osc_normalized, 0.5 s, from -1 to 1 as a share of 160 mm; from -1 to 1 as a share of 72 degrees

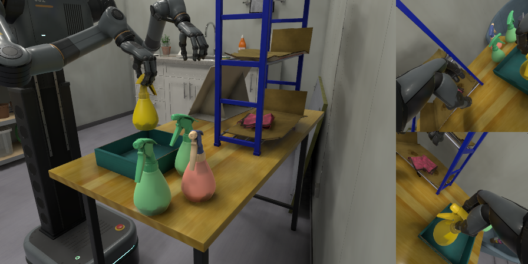R 426 93 257, -1 0 -100, 99 17 -1, 11, tips 17 31 123, 25 58 125, 6 57 124, -13 55 121. L 472 300 325, 5 -2 -100, -96 26 -6, 52, tips 17 -13 123, 27 -81 124, 6 -81 124, -16 -81 121. Base. Camera 1118 -610 413, -53 78 -34, 83 56 -1

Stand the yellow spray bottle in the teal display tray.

[0.031, -0.009, -0.286, 0.015, 0.002, 0.022, 1.00, 0.000, 0.000, 0.000, 0.000, 0.000, 0.000, 0.000, 0.000, 0.000, 0.000, 0.000, 0.000, 0.000, 0.000, 0.000, 0.000, 0.000, 0.000, -0.08, 0.000, 0.000, 0.000, 0.000, 0.000, 0.000, 0.000, 0.000, 0.000, 0.000, 0.000, 0.000, 0.000, 0.000, 0.000]
